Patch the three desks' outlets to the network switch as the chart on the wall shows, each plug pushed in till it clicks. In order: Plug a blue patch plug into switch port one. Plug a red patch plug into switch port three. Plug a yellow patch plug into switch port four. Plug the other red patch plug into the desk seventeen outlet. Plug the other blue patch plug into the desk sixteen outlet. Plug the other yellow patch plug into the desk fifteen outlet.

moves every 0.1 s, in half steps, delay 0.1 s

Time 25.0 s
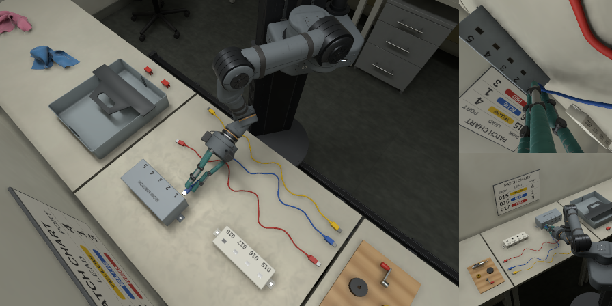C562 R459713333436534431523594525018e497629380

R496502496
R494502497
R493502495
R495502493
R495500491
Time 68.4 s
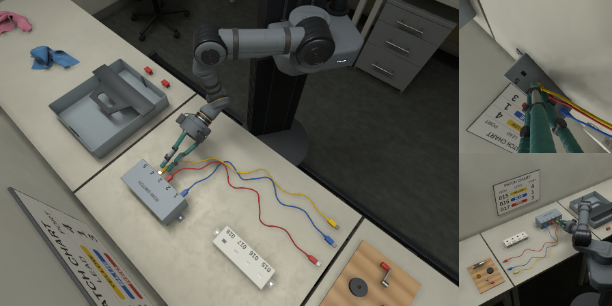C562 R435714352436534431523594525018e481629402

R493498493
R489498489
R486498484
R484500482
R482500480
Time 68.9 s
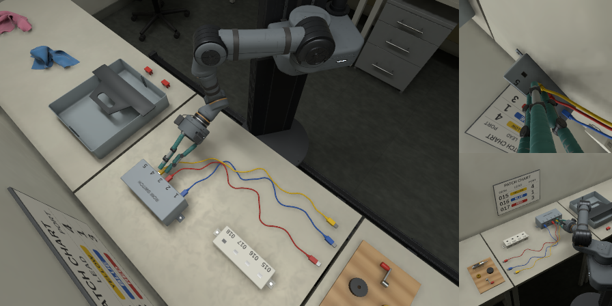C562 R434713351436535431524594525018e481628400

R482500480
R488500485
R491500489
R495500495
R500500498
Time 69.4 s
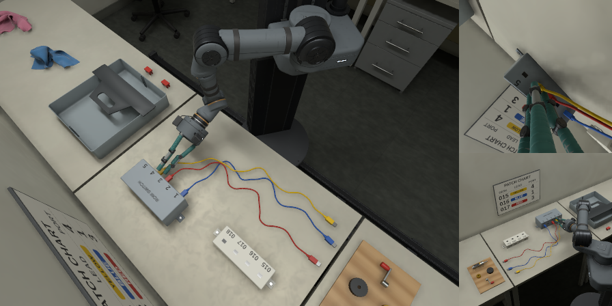C562 R433713350436535431525594525018e481628400

R502500500
R502500502
hold
hold
hold
hold
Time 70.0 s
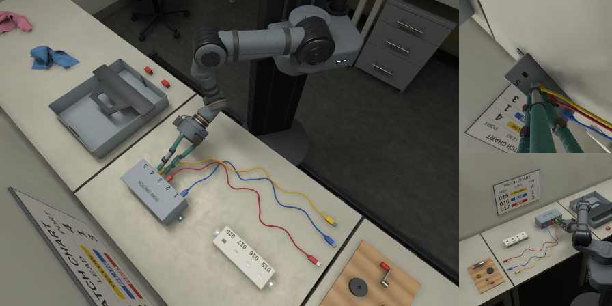C562 R433713350436534431523594525018e481629400

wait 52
R502500502500500500514
hold
hold
hold
hold
hold
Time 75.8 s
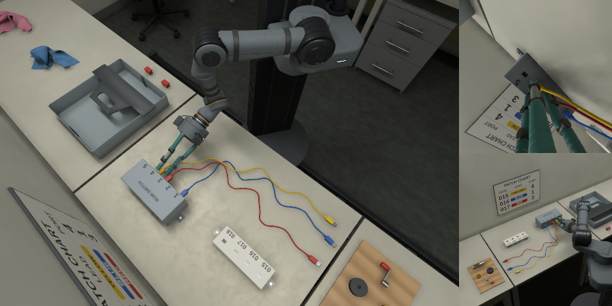C562 R434713350436534431523594525032e481629400

hold
R502492502
R504484504
R509466509
R514446516
R521430524
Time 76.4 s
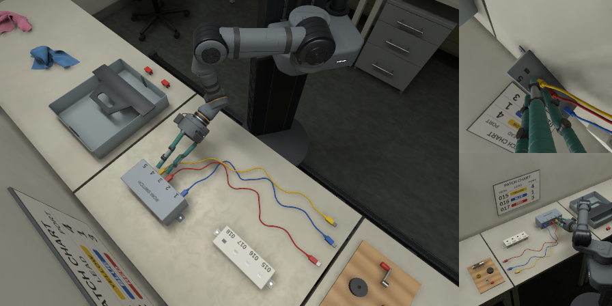C562 R435708352436534431523594525032e483622402

R525420527
R527416527
R528416529
R527420527
R523428525
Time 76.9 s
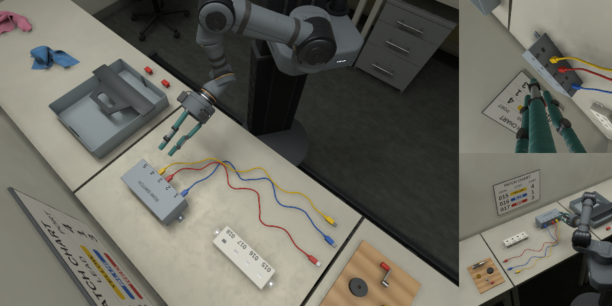C562 R442686359436535432524594525032e490600410

R516446518
R509466511e523468511
R505484505e515486506
Re504496502
hold
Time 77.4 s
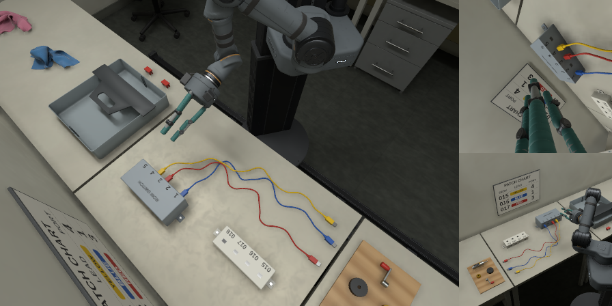C562 R446676363436534431523594525032e496591413

hold
hold
hold
hold
R496502502502500502500
R489504507506502503500
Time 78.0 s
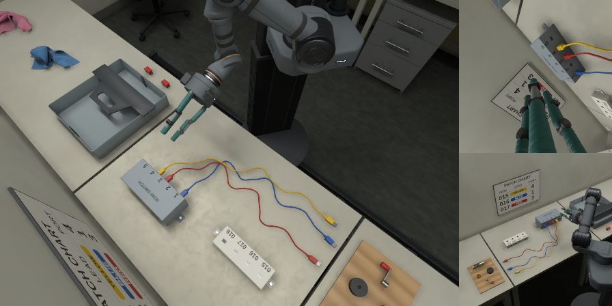C562 R445676363436534431523594525032e495592413

R481508510511502505500
R474512515515504508500
R466516520521506512500
R460516523526506513500
R455514527530506515500
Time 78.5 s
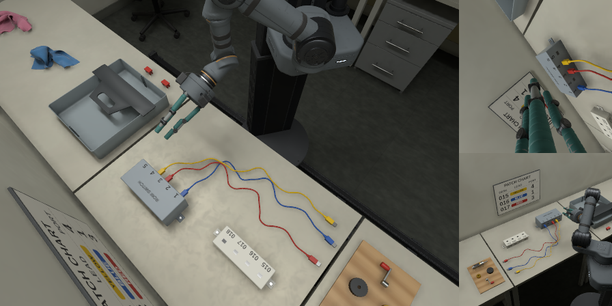C562 R437679367430539440516590540032e495592411

R448514534532508516500
R444514537536508516500
R442512539540510515500
R440508541542510515500
R442504541542510513500
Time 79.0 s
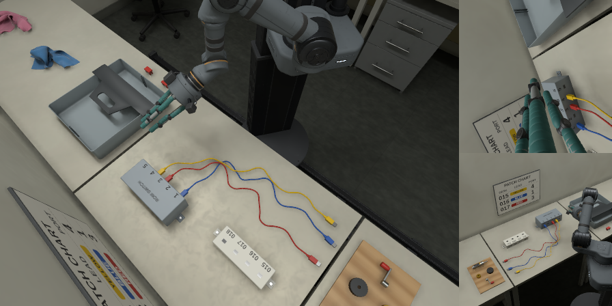C562 R422683377420545460507574567032e495592407

R444502539543510509500
R448498534545508507500
R455496527543508505500
R462494519541506503500
R468492506538502498500
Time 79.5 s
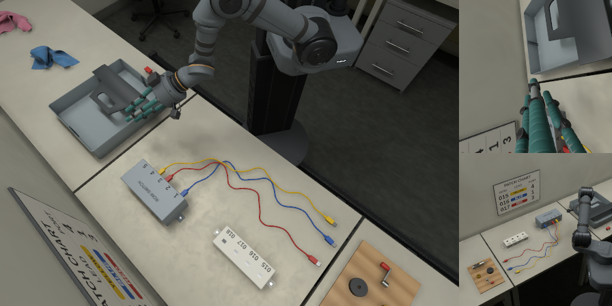C562 R409683385416551483508543590032e496591400

R475492493534500494500
R481492476529496493500
R491492455525490489500
R498488434519482488500e549518472
R506484413513476488500
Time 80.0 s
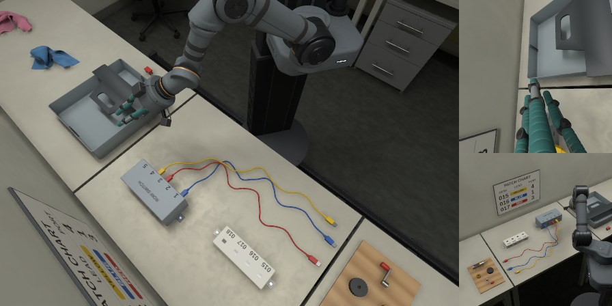C562 R404681377421561491503519598032e500590392

R520476393509470489500e556528475
R519472373505464491500e543524473
R540466340495452491500e533512474
R577484330486452480500e521506471
R623524345479462460500e519506472
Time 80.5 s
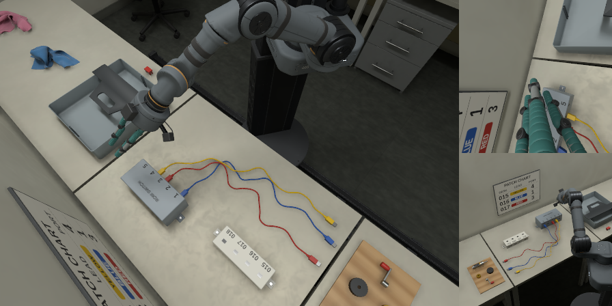C562 R415674340437569464471521593032e510594384

R661556380481474442500e515506474
R679566415486482431500e510506479
R686558440494488428500e505502477
R686548458502488429500e503504475
R692536457502478435500
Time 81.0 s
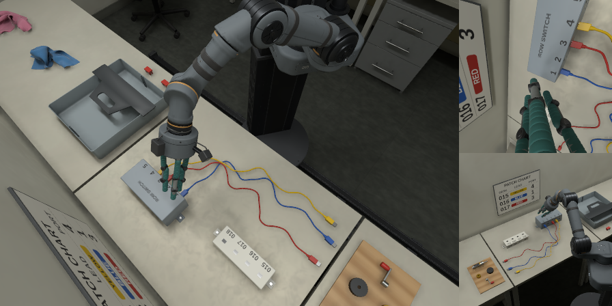C562 R461688316490586450477547585032e514594377

R699522443498462446500
R695508431487448455500
R681494428478446464500
R660480437470452469500
R645472447468456471500
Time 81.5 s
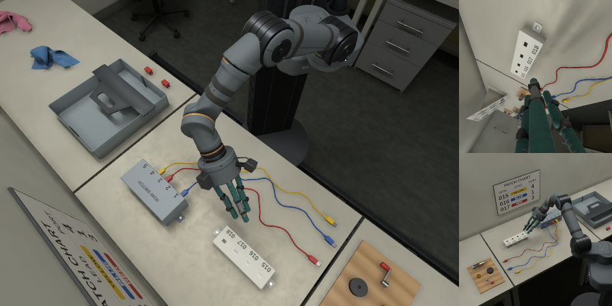C562 R510688298543573446466568565032e517599367

R628466455469462473500
R608464461471468477500
R591466469471476479500
R568472478474484483500
R542476481478492486500
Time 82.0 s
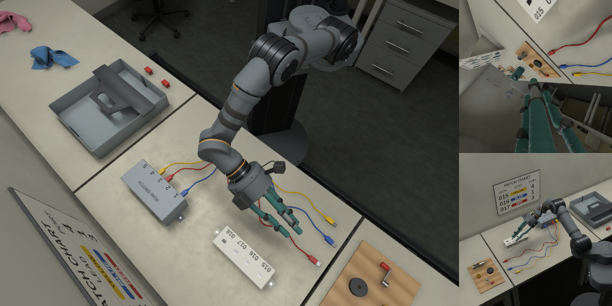C562 R537678288569547444467588534032e520606360

R520482484480498488500
R503490488485502492500
R493496493489506493500
R491496495492506497500
R498500498496502498500
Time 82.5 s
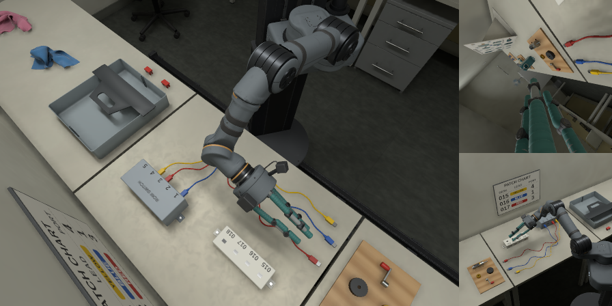C562 R538675285570535438474594523032e519609360

hold
R500502500
hold
hold
R504512500
R508526499
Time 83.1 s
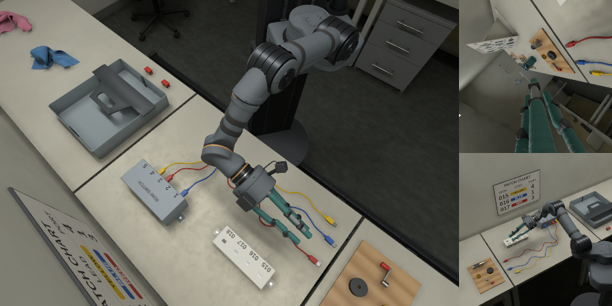C562 R538675284570534438474594522032e519610360

R514548498
R518568498
R522580495
R524586495
R524586497
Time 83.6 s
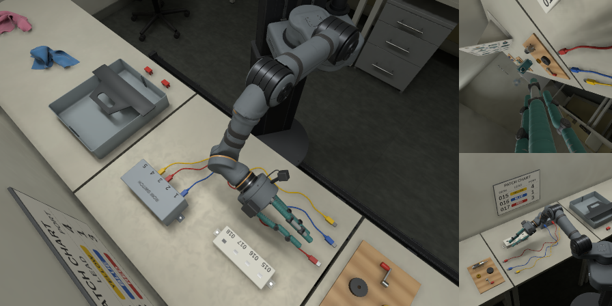C562 R543691284571534438475594522032e519624356

R524584499
R522582497502500502500
R520574496
R514556498
R510536501
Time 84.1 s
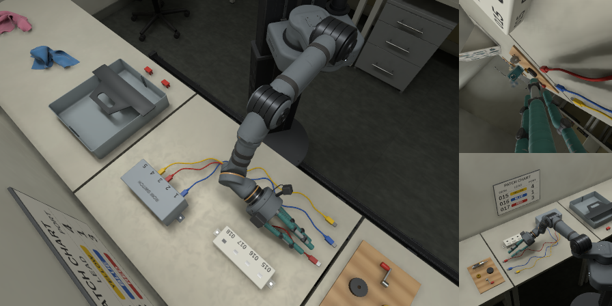C562 R549713283571534439475594523032e520640353

R504516500
hold
hold
hold
R504502496500500500495
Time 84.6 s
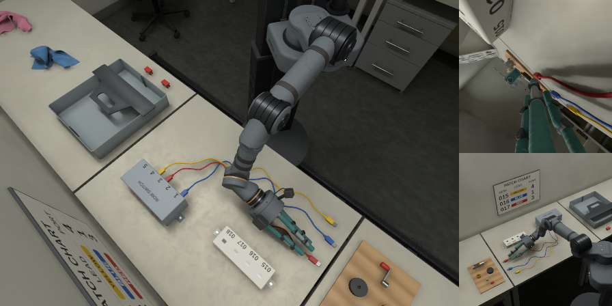C562 R550716283571535438474594523032e521642353

R507506487
R513510476
R517514470
R517518474
R512518482
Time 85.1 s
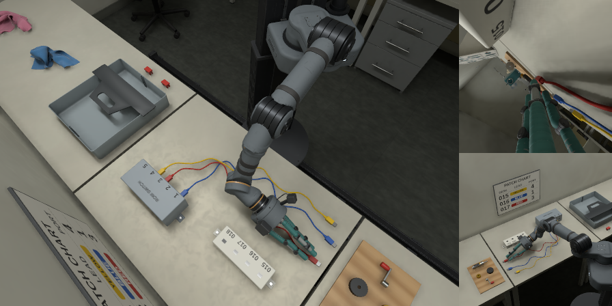C562 R553718278571534439474594523027e524647351

R505516491
R500510498498500500482
R500506500
hold
hold
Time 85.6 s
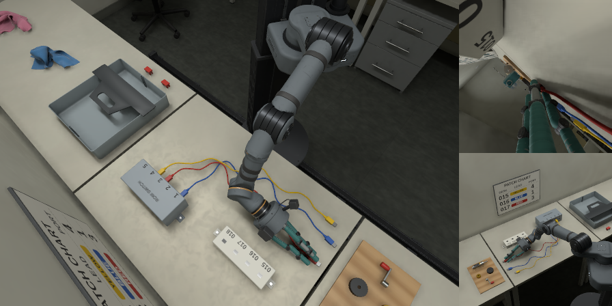C562 R554722276571534439474594522020e524650350

hold
hold
hold
hold
hold
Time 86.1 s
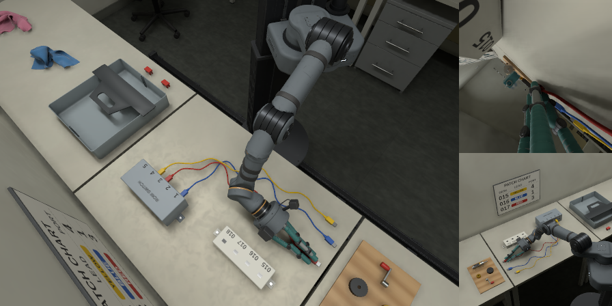C562 R554722276571534439474594522018e524650350

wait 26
R500490500500500502500
R496476500500498504500
R490454501499494510500
R482442502500488516500
R478446505501482522500
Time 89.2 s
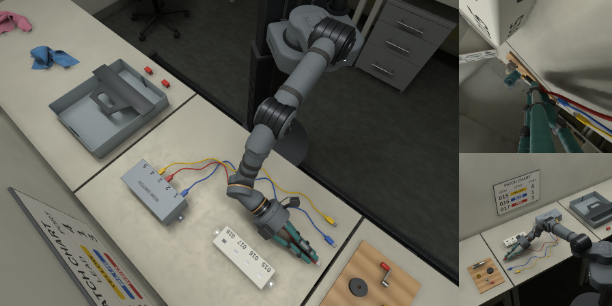C562 R552713276571539441467592521018e524639350

R470460505499478528500
R468478506498478530500
R466488506498478530500
R468492504500478530500
R466494504500478530500
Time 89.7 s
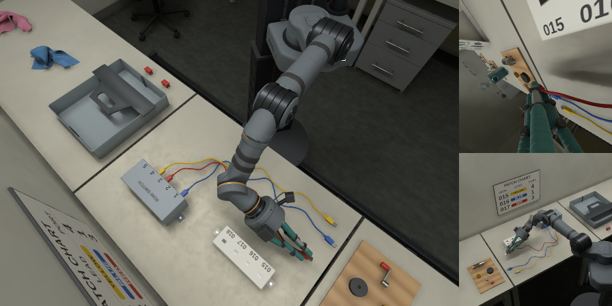C562 R544707278568558454440579510018e522628349

R468492504498478530500
R466492506498480530500
R466492506500480530500
R466492504500478530500
R468494504498478530500
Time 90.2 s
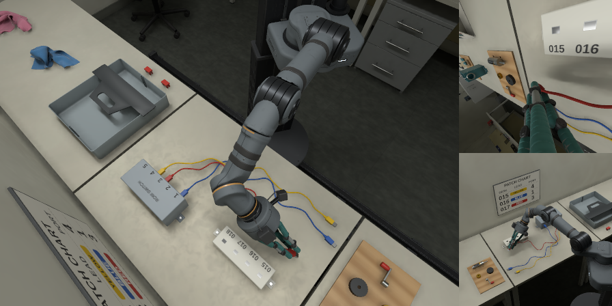C562 R535705279557575466419559495018e523621347

R466494504498480530500
R466492506500480530500
R466490504500478530500
R466492504500478530500
R466492504498478530500
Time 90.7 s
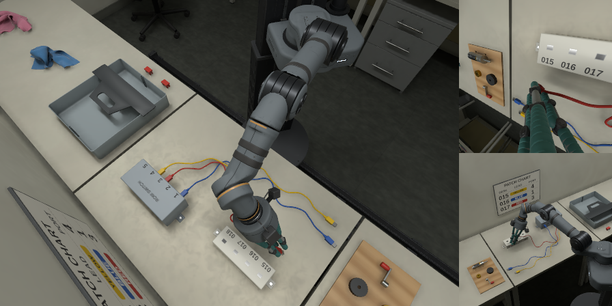C562 R526703280540588474409534477018e525616346

R466492504498480530500
R464490504500480532500
R466492504500478532500
R466492504500478530500
R464492504500480530500
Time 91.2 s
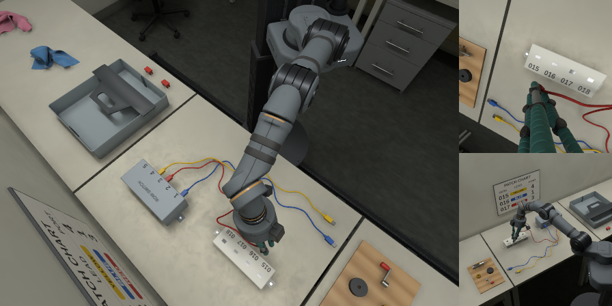C562 R516701281518596479410508458018e531610346

R464490504498480530500
R466490504498480530500
R466490504500478532500
R464498502500478532500
R462504498500480530500
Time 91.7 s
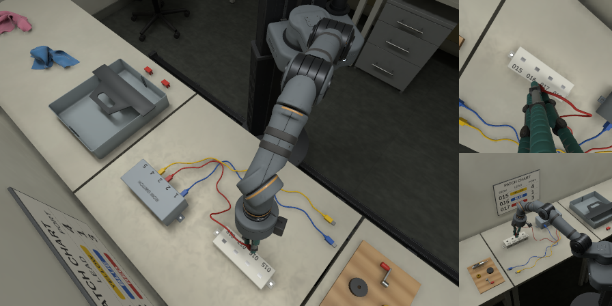C562 R506699282494597478421482441018e537605347

R461510496500482530500
R463512496499482528500
R475510497498486520500
R486504498497492512500
R492500499499496506500
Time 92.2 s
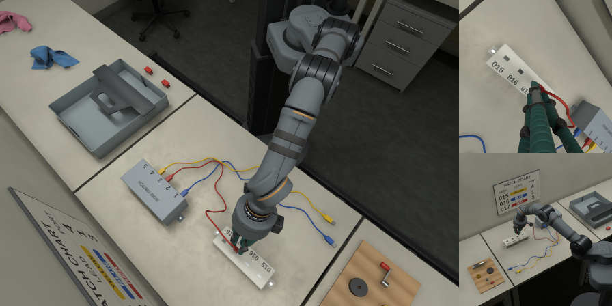C562 R499701281478594475435467431018e540606348

hold
hold
hold
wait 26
R500504500
R500508502500500502500
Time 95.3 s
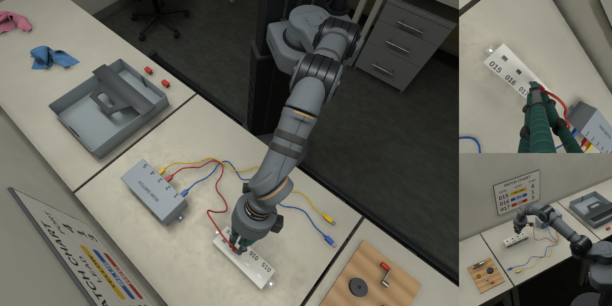C562 R498701282477594475436466431018e540606348

R500514502
R502520504
R502522504500502502500
R502522504
R502516502
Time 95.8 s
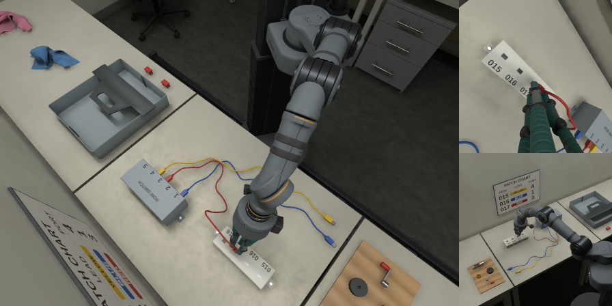C562 R499706282476594475436465431018e541609347

R500510500
R500506500502500500500
R500506498
R500508496
R500508496
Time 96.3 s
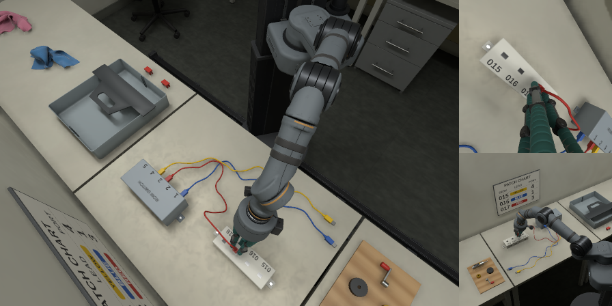C562 R499709282476594476436466431018e541611346

R498506498
R498510500
R498516500
R500520500
R500524500
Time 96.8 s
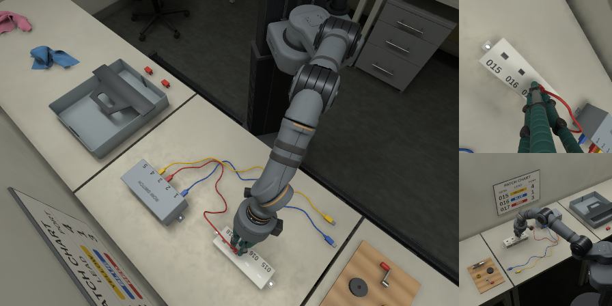C562 R499710282475594476436465431018e541612346

R500528500
hold
R498520500
R500512500502500498500
R500506500
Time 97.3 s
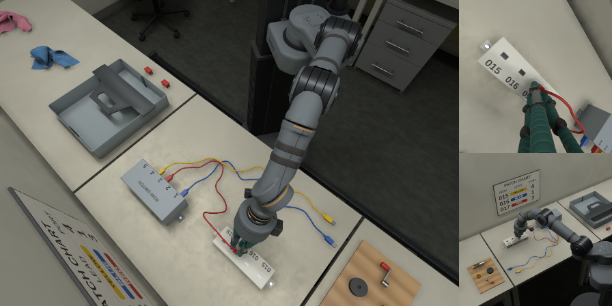C562 R499712282475594475436465431018e541613346

R500502500
R500498500
hold
hold
hold
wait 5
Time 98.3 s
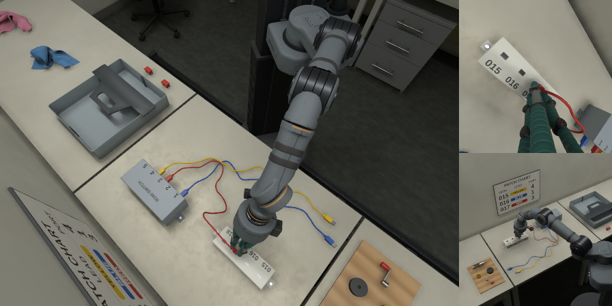C562 R499712282476594476436466431018e540613346

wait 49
R500498500500500500514
hold
hold
R500500502
hold
hold
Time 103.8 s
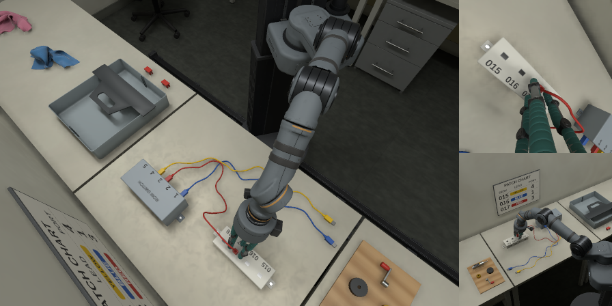C562 R499711282476594476436466431032e540612346

R502498504
R509496509
R518490518
R532482531500502498500
R538480534499506494500
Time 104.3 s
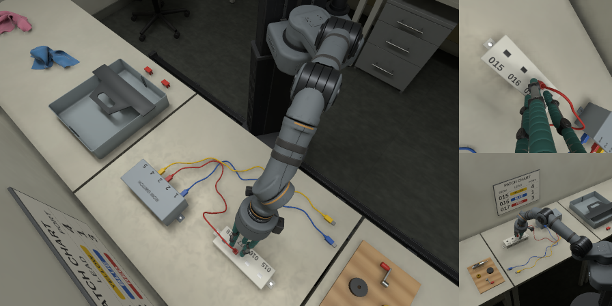C562 R501710285476594475436466431032e544608348

R542486529500510486500e516476518
R541496521501516478500
R540504513503520471500
R537506508502522470500
R537506506500522468500
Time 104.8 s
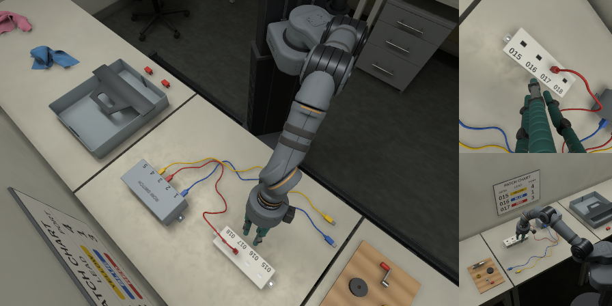C562 R512708291489597478422478441032e544604351

R539506506500522468500
R539504506500522468500
R539504506498522468500
R537506506498522468500
R537504506500522468500
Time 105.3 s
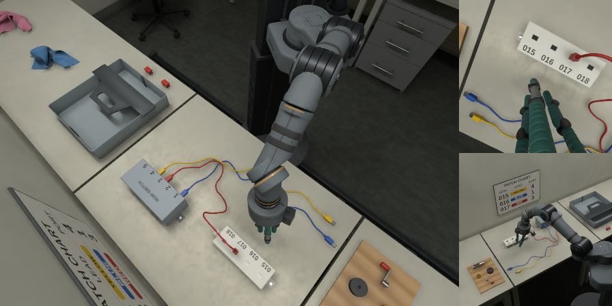C562 R523709292513597477409502459032e539605351

R537504506500522468500
R539504506500522468500
R539504508500522468500
R537504506499522470500
R537504506499522470500
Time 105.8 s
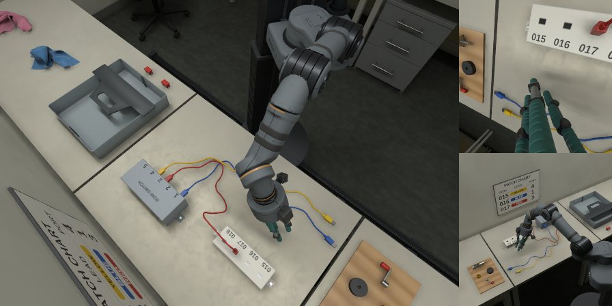C562 R533710294535590472407529478032e534607353

R539504506500522468500
R537504506500522468500
R537502504500522468500
R539502506500522468500
R537502506499522470500
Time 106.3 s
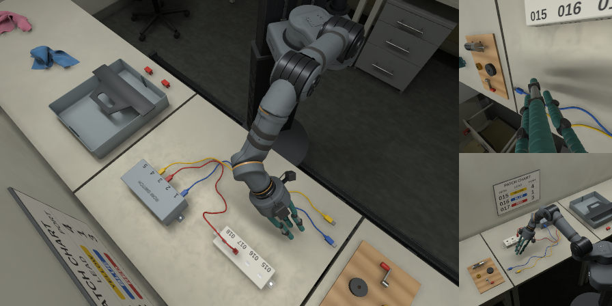C562 R543711295552577463417555497032e531612355

R537504506499522470500
R537502504500522470500
R537502504500522468500
R537502504500522468500
R535502506500522470500
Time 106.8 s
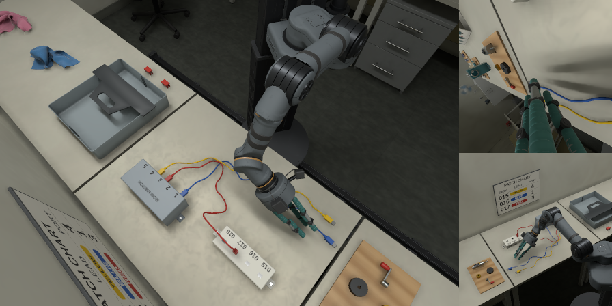C562 R553711296563560451437577513032e529618357

R535504506499522470500
R535506504499522470500
R535510504500522470500
R535516504500520470500
R529518505499518476500
